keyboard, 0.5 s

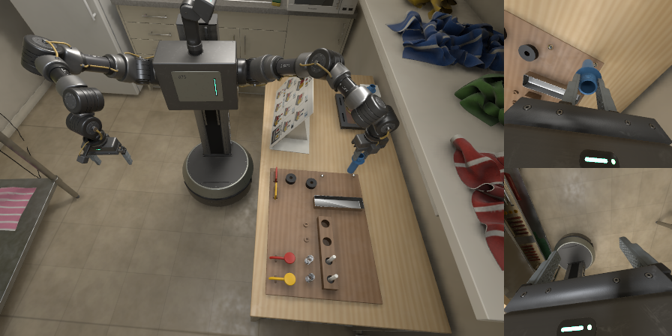R -520 797 543, 0 100 0, -100 0 -3, 110. L 448 790 575, 0 100 0, 98 0 18, 30. Base. Camera 949, 2 84 55, 100 -2 0

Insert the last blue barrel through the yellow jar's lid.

L> x8 B 0 0 0.3
